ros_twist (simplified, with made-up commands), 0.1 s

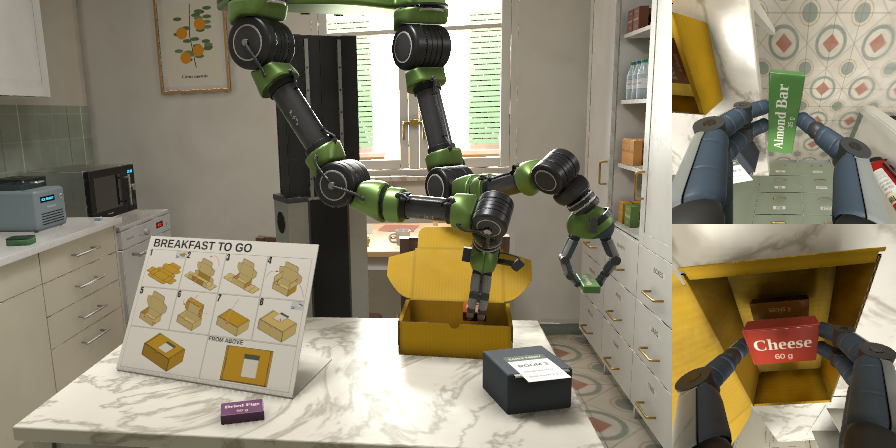R 440 123 949, -9 -11 -99, 78 -62 0, 70, tips 0 -45 145, 12 42 146, -12 42 146. L 597 289 1026, 4 -4 -100, 63 77 0, 27, tips 0 21 145, 12 -23 146, -12 -23 146. Base. Camera 1455 -690 1381, -89 42 -18, 43 90 -4

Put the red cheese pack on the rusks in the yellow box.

right_twist: {linear: {x: -0.006, y: -0.001, z: -0.074}, angular: {x: 0.00, y: 0.00, z: 0.00}}
right_gripper: {position: 0.055}
right_thumb: {thumb_x: 0.000, thumb_y: 0.000, thumb_z: 0.000}
right_index: {index_x: 0.000, index_y: 0.000, index_z: 0.000}
right_middle: {middle_x: 0.000, middle_y: 0.000, middle_z: 0.000}
left_twist: {linear: {x: 0.000, y: 0.000, z: 0.000}, angular: {x: 0.00, y: 0.00, z: 0.00}}
left_gripper: {position: 0.012}
left_thumb: {thumb_x: 0.000, thumb_y: 0.000, thumb_z: 0.000}
left_index: {index_x: 0.000, index_y: 0.000, index_z: 0.000}
left_middle: {middle_x: 0.000, middle_y: 0.000, middle_z: 0.000}
cmd_vel: {linear: {x: 0.000, y: 0.000}, angular: {z: 0.00}}
